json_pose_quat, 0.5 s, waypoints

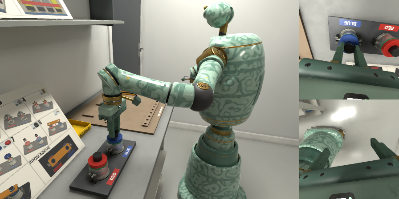R 286 -295 768, 0 0 -100, 28 -96 0, 110. L 306 653 945, 0 0 -100, -14 99 0, 27. Base. Camera -87 1119 1331, 43 -81 -39, -88 -48 3
{"right": {"position": [0.286, -0.295, 0.768], "rotation": [0.002, 0.990, 0.139, 0.000], "gripper": 0.110}, "left": {"position": [0.306, 0.653, 0.945], "rotation": [0.002, 0.069, -0.998, -0.002], "gripper": 0.027}, "base": [0.000, 0.000, 0.000]}

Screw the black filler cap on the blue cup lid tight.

{"left": {"position": [0.306, 0.653, 0.944], "rotation": [0.002, 0.011, -1.000, -0.002], "gripper": 0.039}}
